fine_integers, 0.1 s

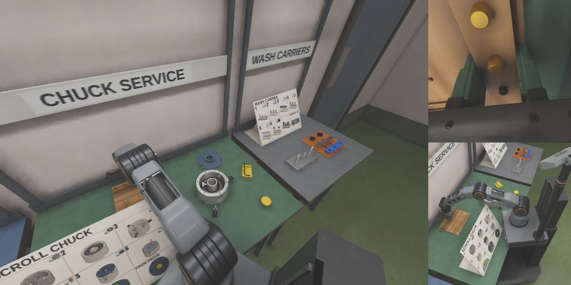R 624 -158 21, 0 -1 -100, 89 -46 0, 35. Base. Head -59 41. Camera -16 94 765, 39 -65 -65, -86 -51 0
62368,-15769,2124,26830,16240,-83,3453,0,0,0,-10346,7125

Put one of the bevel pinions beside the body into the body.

62315,-15776,2185,26817,16280,-99,5352,-10,0,-5,-10344,7126
